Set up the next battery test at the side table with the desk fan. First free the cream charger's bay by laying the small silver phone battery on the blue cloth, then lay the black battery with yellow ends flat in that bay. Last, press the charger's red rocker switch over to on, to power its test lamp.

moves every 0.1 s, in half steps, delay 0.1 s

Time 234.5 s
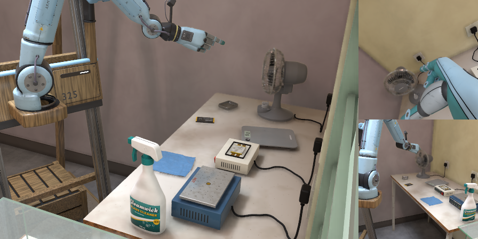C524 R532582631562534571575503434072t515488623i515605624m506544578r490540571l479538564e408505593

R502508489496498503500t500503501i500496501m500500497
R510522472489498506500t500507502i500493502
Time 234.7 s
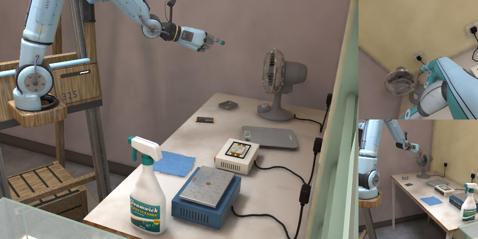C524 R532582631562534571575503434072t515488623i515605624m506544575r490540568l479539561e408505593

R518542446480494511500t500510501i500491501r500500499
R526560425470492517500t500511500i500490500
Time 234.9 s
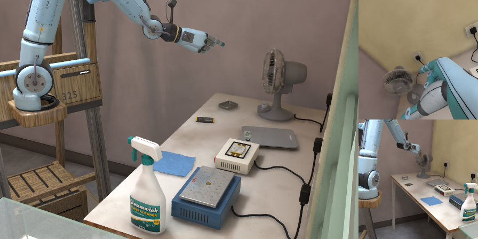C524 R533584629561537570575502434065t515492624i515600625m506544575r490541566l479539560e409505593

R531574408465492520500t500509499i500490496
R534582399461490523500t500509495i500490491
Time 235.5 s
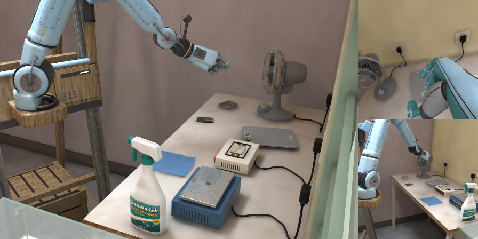C524 R540603606547565560580498440032t516514611i516578609m506544575r490540566l479539560e420509588

R537586395460490525500t499500500i500499500
R537586395459490523500t500504499i501494498m500500498r500500499l500500499
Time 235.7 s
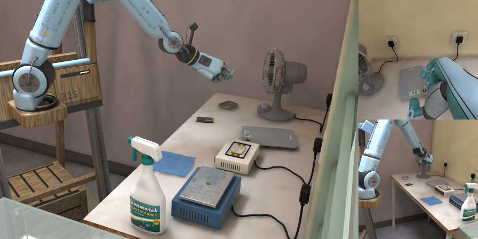C524 R543611598540574554582497443029t516516607i516577608m506544575r490540566l479539560e425511585

R538588396459490523500t500502499i500499499m500500499r500499500l501500500
R538588396459490523500t500503499i500497499r500500499l500500499
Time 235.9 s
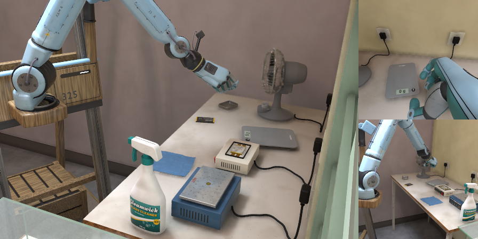C524 R545618589534582546584496446027t516518607i516574607m506544573r490540566l478539559e431514582

R538590396459490523500t501500500i500501501m500500501r500500501l500500501
R536588399459490523500
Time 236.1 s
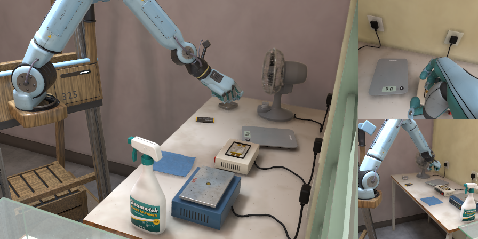C524 R548625581527589538586496449025t516519607i516574607m506544573r490540566l479539559e436518579

R536592401459490523500
R535596405459490523500
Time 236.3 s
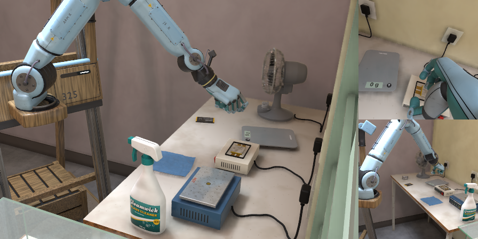C524 R550633573520594529587496451026t517519607i516575608m506544574r490540567l479539560e442522577

R531600416461490523500l500500499
R525602433463490522500r500500499
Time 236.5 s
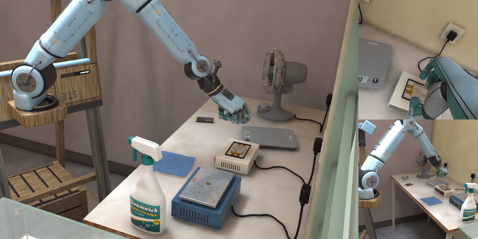C524 R553640565513597519589497454026t517519607i516575608m506544574r490540567l478539560e448527576

R518592452467492520500
R513576469474494514500
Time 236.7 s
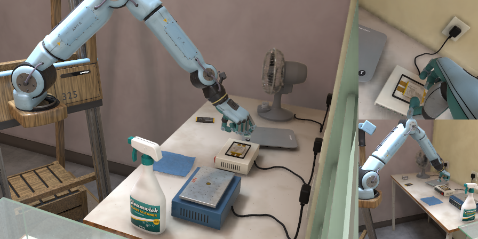C524 R555649559506599510590499457026t517519607i516575608m506544574r490540566l478539559e454532576

R507552483481496509500
hold
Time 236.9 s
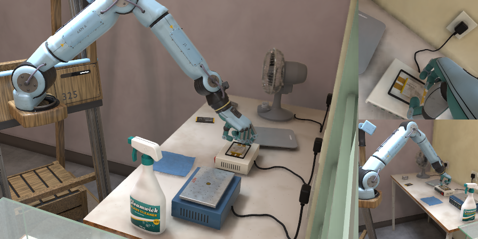C524 R556655556502600503591500459026t517519607i516575608m506544574r490540566l478539559e459538579

hold
hold
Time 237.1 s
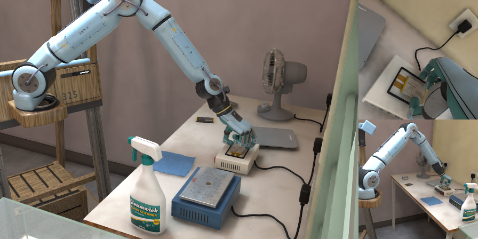C524 R556657555500600500591500459026t517519607i516575608m506544574r490540566l478539559e461540581

hold
hold
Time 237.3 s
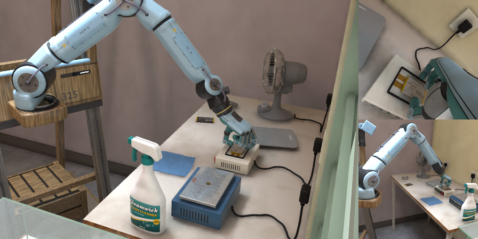C524 R556658555500600500591500459026t517519607i516575608m506544574r490540566l478539559e462541582

hold
hold
R496496501
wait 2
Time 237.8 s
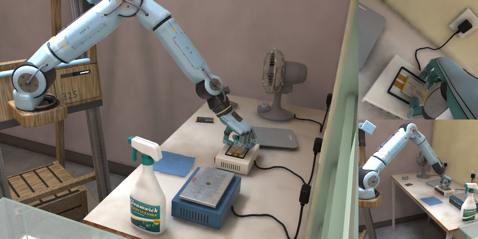C524 R556658555500600500591500459026t517519607i516575608m506544574r490540566l478539559e462541582

R498496502
hold
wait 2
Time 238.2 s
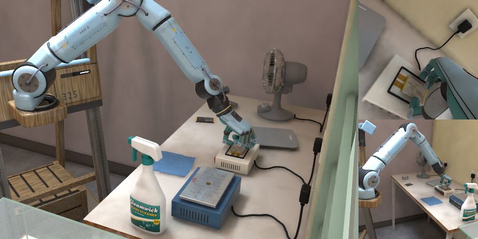C524 R556657555500600500591500459026t517519607i516575608m506544574r490540566l478539559e462540582

R498500500
R500504502
R500508502
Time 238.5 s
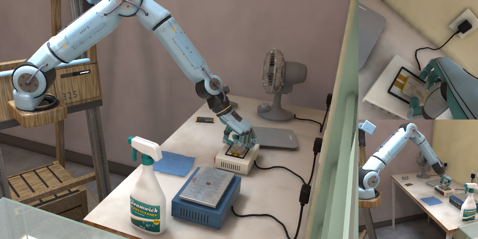C524 R556657556500600500591500459026t517519607i516575608m506544574r490540566l478539559e462540582

R501510504
R498510502
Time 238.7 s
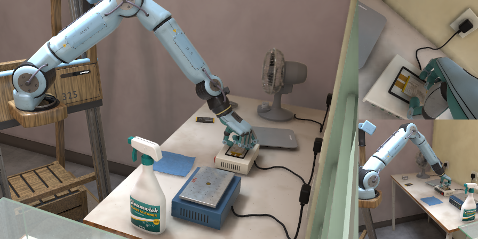C524 R556658556500600500591500459026t517519607i516575608m506544574r490540566l478539559e462541582

R498508502
R498508502
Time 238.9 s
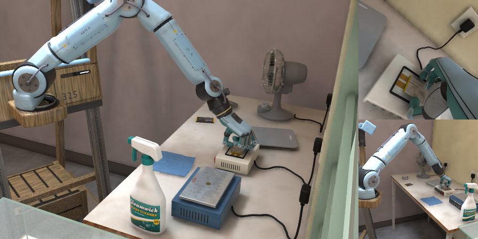C524 R556659556500600500591500459026t517519607i516575608m506544574r490540566l478539559e463542583

R498508500
R498498500
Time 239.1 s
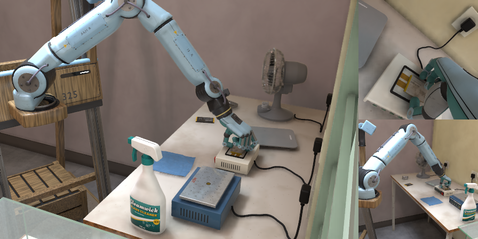C524 R556660556500600500591499459026t517518607i516575608m506544574r490540566l478539559e463542583

hold
Ri500501500
Rt499499500
Ri499501500
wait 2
Rt501504500i501496500
Rt501508500
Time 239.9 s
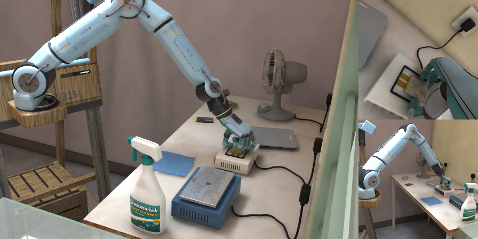C524 R556660556500600500591500459027t516518606i516576607m506544574r490540566l478539559e463542583

R500500500t502509500i501495500
Rt500499500i500495500
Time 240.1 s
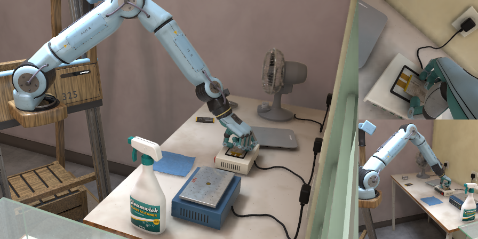C524 R556660556500600500591500459022t516521606i517573607m506544574r490540566l478539559e463542583

Ri500498499
Rt499500499i500496499m500500497r500500498l501501498
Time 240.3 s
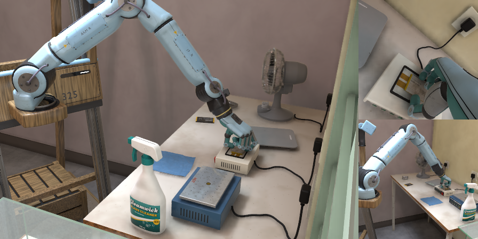C524 R556660556500600500591499459021t517522607i517572608m506544574r490540566l478539559e463542583

Rt500503499i500498499r500500497
Rt500505499i500496500m500500497r500500497l501501497
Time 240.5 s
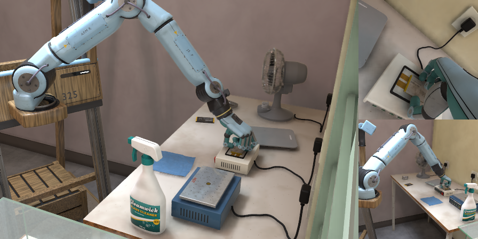C524 R556660556500600500591499459022t516521606i517571607m506544573r490540565l479539559e463542583

Rm500500497r500500497
Rt500504499m500500497r500500497l500500498
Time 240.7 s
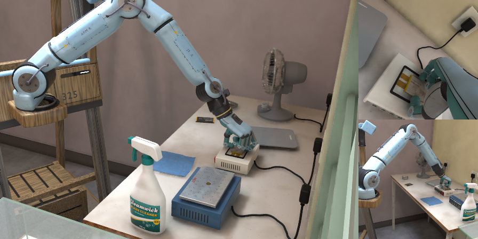C524 R556660556500600500591499459021t516521607i517571607m506544571r490540563l479540557e463542583

Ri501496499m500500497r500500497l500500498
R494492501500496500500
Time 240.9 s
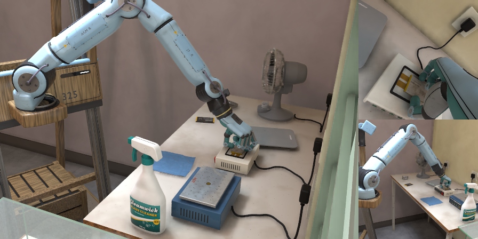C524 R556660556501600500591499459021t516521607i517571608m506544569r490540561l479540556e463542583

R490480502500492500500m500500497r500501498l500501498
R478464500500484500500
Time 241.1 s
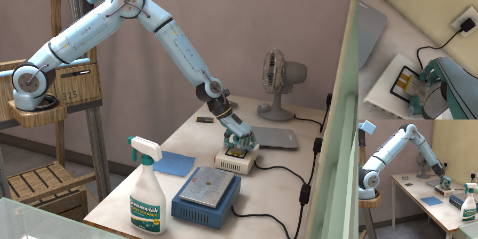C524 R556660556501600500591499460021t517521607i517571608m506544568r490540560l479540554e463542583

R463450496500476500500
R436452492500466500500m500501499r499501499l500500499
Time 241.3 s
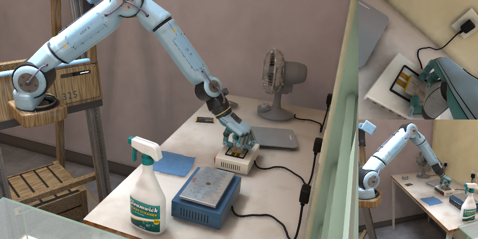C524 R555658556500600500593499462021t516521607i517571608m506544566r490541559l479541553e462540581

R407464487500460500500
R384478485500454500500
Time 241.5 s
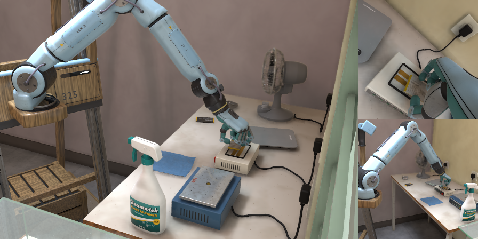C524 R551654555500600500595499470021t516521607i517571608m506544565r490541558l479541553e458536576

R370490485500454500500
R364496484502452500500
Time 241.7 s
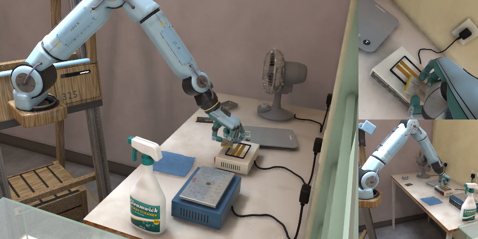C524 R543652554500600499598499481022t516521607i517571608m506545565r490542558l478541552e452531571

R360500485502452500500e425458425
R362506484502452500500e431466428
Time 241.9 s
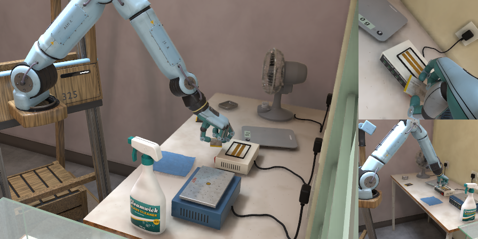C524 R533652553501600499600499493022t516521607i517571608m506545565r490542558l478541552e446527565

R366514488502452500500
R378530488500452502500
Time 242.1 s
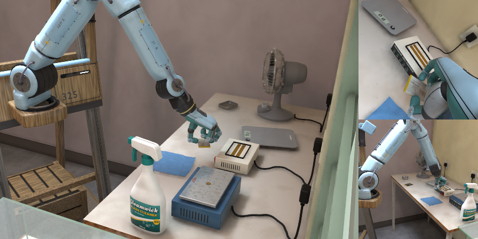C524 R523652552501600499600499506022t516521607i517571608m506545565r490542558l478541552e440524560

R393548489500452502500
R416564492500454502500
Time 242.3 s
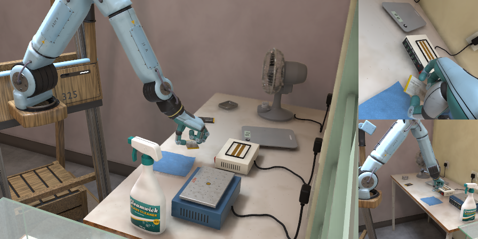C524 R513654551501600500598499519022t516521607i517571608m506545565r490542558l478541552e436522555

R438574494502458500500
R461570496502466500500
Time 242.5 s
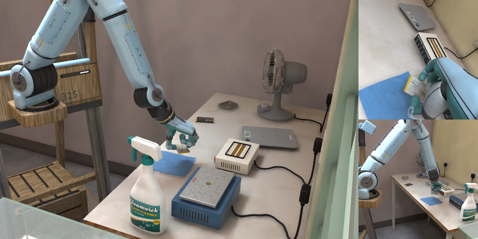C524 R505658550501600499595499531022t516521607i517571608m506545565r490542558l478541552e436523551

R475558498500474500500
R486544500500482500500
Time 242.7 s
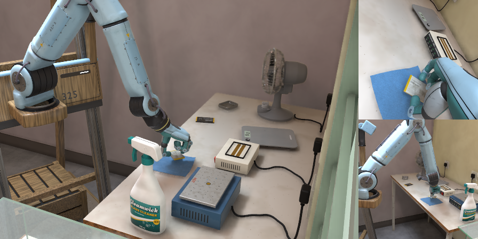C524 R502664550501600500591499541022t516521607i517571608m506545565r490542558l478541552e439527547

R492530499500488500500
R496520499500492500500
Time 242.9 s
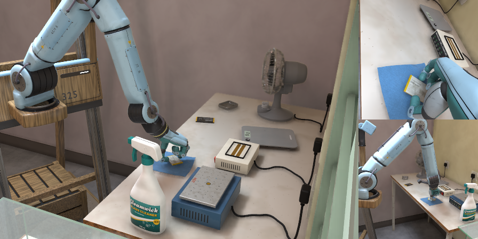C524 R500668550501600500588499547022t516521607i517571608m506545565r490542558l478541552e441530544

hold
hold
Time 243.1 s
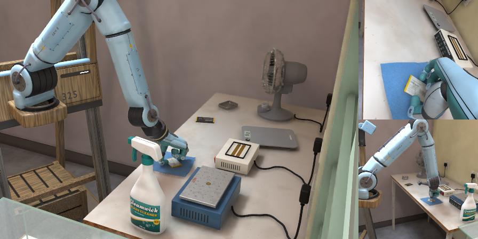C524 R500671549501600500587499549022t516521607i517571608m506545565r490542558l478541552e442531543

hold
R498498500t500503499r500501499
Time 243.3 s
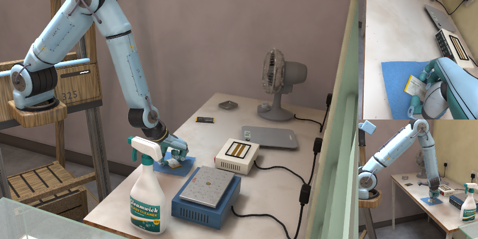C524 R500671549501600500587499550022t517522607i517571608m506545565r490542558l478541552e442532543

R498496500t500501499i500498499
R498494502t500499500i500501500r500499500
R500490502r500499501
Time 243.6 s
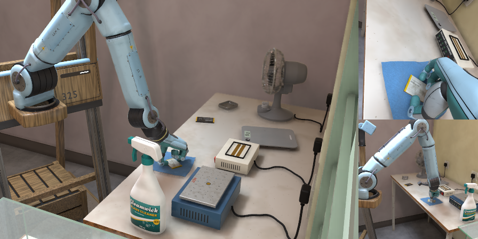C524 R500671549501600500587499550022t517522607i517571608m506545565r490542557l478541552e442532543

R502474510500496500500i500501500
R506460521500490500500t499497500i499504500m500499503r500500502l500499502
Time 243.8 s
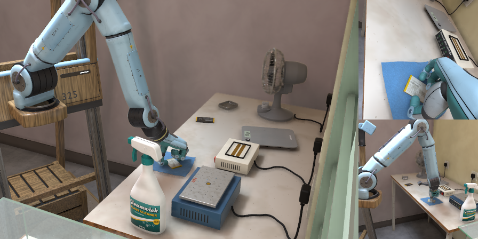C524 R500670549501600500587499550023t517521607i517572608m506545565r490541558l478541552e442532543

R514444546500480500500t499494501i499507500m500499505r500500504l500499504
R522440571500472500500t499494502i499507502m500500506l500499503
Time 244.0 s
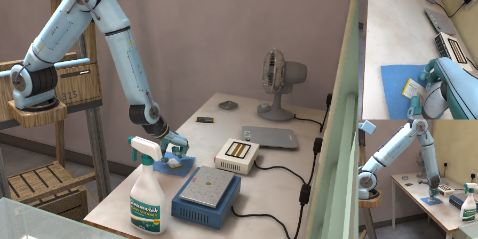C524 R500667551501600500585499552025t516519607i517574608m506544567r490541559l478540553e441530544

R533450600500468500500m500500506r500500504
R538468621500464500500r500500502l501500502
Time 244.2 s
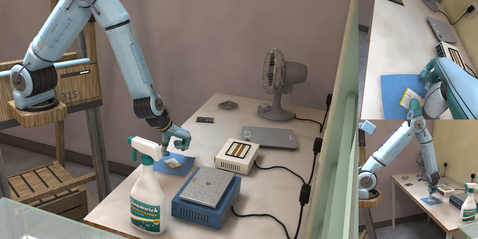C524 R502663556501600500581499558032t516515608i516579609m506544571r490541562l478540556e439527547

R542484633500464500500r500500502
R543494639500464500500m500500501r500500502
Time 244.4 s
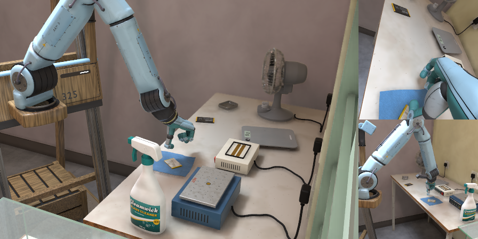C524 R506660566501600500575499566033t515514609i516580610m506544573r490541563l478540557e440526551

R545496640500466500500l500500502
R545496640500466500500
